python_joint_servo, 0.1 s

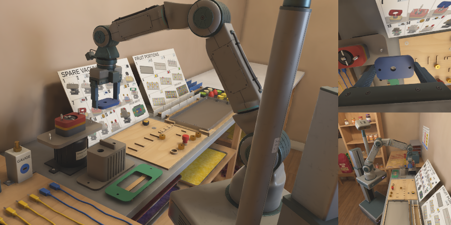R joints -29 29 8 83 -4 69 7, 518 313 198, 0 0 -100, 51 -86 0, 92. Torso joints 448. Base. Camera -482 594 563, 82 -44 -35, -44 -89 9
arm.servo_j([-0.503, 0.501, 0.140, 1.447, -0.073, 1.197, 0.119])
arm.gripper.move(0.092)
torso.move(0.448)
base.move(0.000, 0.000, 0.000)

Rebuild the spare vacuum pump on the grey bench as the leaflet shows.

arm.servo_j([-0.586, 0.535, 0.157, 1.333, -0.084, 1.279, 0.197])
arm.gripper.move(0.082)
